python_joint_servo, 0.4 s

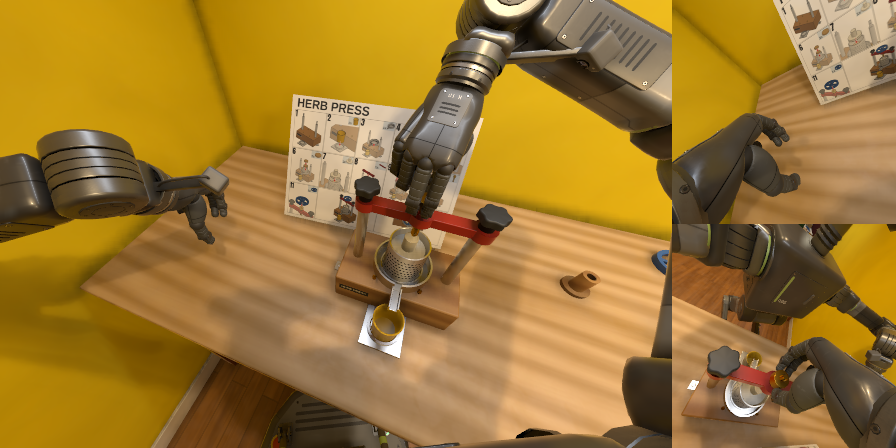R joints 110 45 -80 100 142 -101 -73, 340 -154 256, 1 -2 -100, -78 62 -2, 23, tips 14 27 125, 24 66 125, 6 64 126, -10 40 66, -21 39 59. L joints 103 60 -87 133 65 -84 73, 420 203 142, 0 0 -100, -100 0 0, 52, tips 15 -13 125, 24 -80 126, 7 -80 125, -10 -40 66, -22 -40 60. Torso joints 261. Base. Head -5 45. Camera 106 -5 488, 65 -6 -76, -8 -100 1
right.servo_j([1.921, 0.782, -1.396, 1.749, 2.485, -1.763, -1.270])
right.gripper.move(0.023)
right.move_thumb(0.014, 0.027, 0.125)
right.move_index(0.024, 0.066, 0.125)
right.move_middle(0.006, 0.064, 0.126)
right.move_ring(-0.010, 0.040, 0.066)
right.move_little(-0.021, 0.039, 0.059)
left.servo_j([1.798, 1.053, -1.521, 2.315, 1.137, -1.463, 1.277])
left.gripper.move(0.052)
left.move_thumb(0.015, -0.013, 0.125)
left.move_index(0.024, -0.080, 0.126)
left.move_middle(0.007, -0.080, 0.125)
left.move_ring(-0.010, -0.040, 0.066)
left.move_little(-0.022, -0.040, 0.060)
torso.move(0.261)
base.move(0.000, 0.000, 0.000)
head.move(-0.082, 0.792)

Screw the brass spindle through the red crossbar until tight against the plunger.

right.servo_j([2.043, 1.041, -1.467, 2.019, 2.273, -1.327, -0.499])
right.gripper.move(0.004)
right.move_thumb(0.017, 0.049, 0.118)
right.move_index(0.022, 0.053, 0.123)
right.move_middle(0.005, 0.056, 0.121)
right.move_ring(-0.010, 0.040, 0.061)
right.move_little(-0.020, 0.040, 0.055)
left.move_little(-0.022, -0.040, 0.059)
head.move(-0.084, 0.792)
